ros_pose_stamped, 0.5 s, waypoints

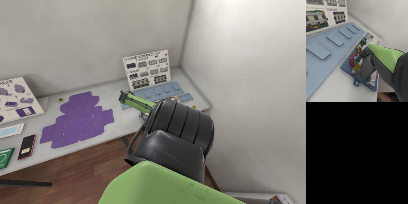R 363 -525 69, 6 -4 -100, -67 -75 -1, 6, tips 6 30 123, 21 59 124, 7 45 62, -10 43 56. Base. Head -68 53. Camera 78 -69 815, 22 -56 -79, -93 -37 0
pose: {position: {x: 0.3630, y: -0.5250, z: 0.0685}, orientation: {x: 0.934, y: -0.356, z: 0.038, w: 0.009}}
gripper: {position: 0.0064}
thumb: {thumb_x: 0.0058, thumb_y: 0.0304, thumb_z: 0.1228}
index: {index_x: 0.0207, index_y: 0.0587, index_z: 0.1244}
middle: {middle_x: 0.0066, middle_y: 0.0449, middle_z: 0.0624}
ring: {ring_x: -0.0103, ring_y: 0.0431, ring_z: 0.0557}
base: {forward: 0.0000, left: 0.0000, turn_left: 0.000}
head: {pan: -1.191, tilt: 0.918}

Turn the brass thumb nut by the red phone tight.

pose: {position: {x: 0.3621, y: -0.5252, z: 0.0688}, orientation: {x: 0.934, y: -0.356, z: 0.037, w: 0.010}}
gripper: {position: 0.0233}
thumb: {thumb_x: 0.0124, thumb_y: 0.0203, thumb_z: 0.1238}
index: {index_x: 0.0175, index_y: 0.0742, index_z: 0.1254}
middle: {middle_x: 0.0066, middle_y: 0.0439, middle_z: 0.0680}
ring: {ring_x: -0.0103, ring_y: 0.0416, ring_z: 0.0608}
base: {forward: 0.0001, left: 0.0000, turn_left: 0.000}
head: {pan: -1.188, tilt: 0.918}
